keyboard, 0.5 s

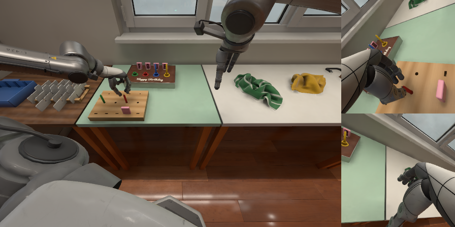R 173 240 399, 0 100 0, 43 0 90, 104, tips 9 -10 133, 25 112 135, 7 113 135, -11 113 131. L -235 385 493, 0 100 1, -70 1 -71, 18, tips 16 -34 134, 26 -68 135, 7 -68 136, -11 -43 71. Base. Camera 487, 0 74 67, 100 0 0

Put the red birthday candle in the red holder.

L> f30 s1 k1 x16 thumb 1 -8 0 index 0 8 0 middle 0 10 0
